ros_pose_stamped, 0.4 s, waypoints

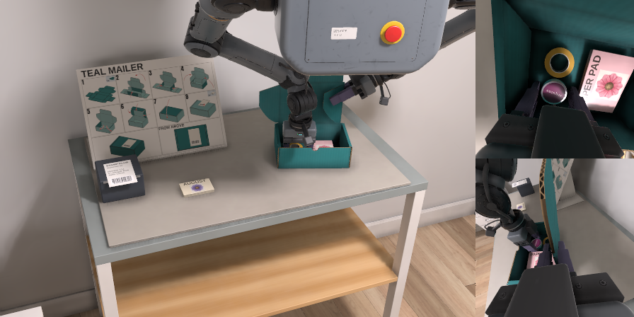R 436 -69 172, -5 87 -50, 100 5 0, 16. L 335 47 26, 13 -1 -99, -4 -100 0, 59. Base. Camera -1185 290 1016, 84 -3 -55, -4 -100 0
right_pose: {position: {x: 0.4357, y: -0.0694, z: 0.1720}, orientation: {x: -0.596, y: -0.628, z: -0.344, w: 0.364}}
right_gripper: {position: 0.0158}
left_pose: {position: {x: 0.3355, y: 0.0469, z: 0.0255}, orientation: {x: 0.998, y: -0.020, z: 0.067, w: 0.001}}
left_gripper: {position: 0.0589}
base: {forward: 0.0000, left: 0.0000, turn_left: 0.000}

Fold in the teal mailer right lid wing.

right_pose: {position: {x: 0.4351, y: -0.0703, z: 0.1713}, orientation: {x: -0.597, y: -0.628, z: -0.343, w: 0.363}}
right_gripper: {position: 0.0001}
left_pose: {position: {x: 0.3351, y: 0.0481, z: 0.0894}, orientation: {x: 0.998, y: -0.020, z: 0.067, w: 0.001}}
left_gripper: {position: 0.0500}
base: {forward: -0.0001, left: 0.0001, turn_left: 0.000}
